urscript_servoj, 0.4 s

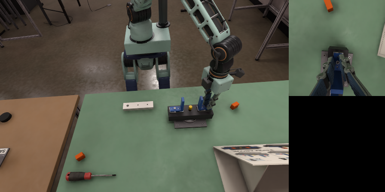R joints -23 41 13 90 -11 50 -71, 497 290 104, 0 0 -100, 94 35 1, 15. Torso joints 404. Base. Camera 925 68 705, -63 -8 -77, 0 99 -10
servoj([-0.3997, 0.7110, 0.2227, 1.5690, -0.1855, 0.8769, -1.2405])
rq_move(227)
set_torso([0.404])
set_base([0.000, 0.000, 0.0000])

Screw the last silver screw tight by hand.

servoj([-0.3852, 0.7154, 0.2452, 1.5742, -0.2077, 0.8722, -1.3064])
rq_move(255)
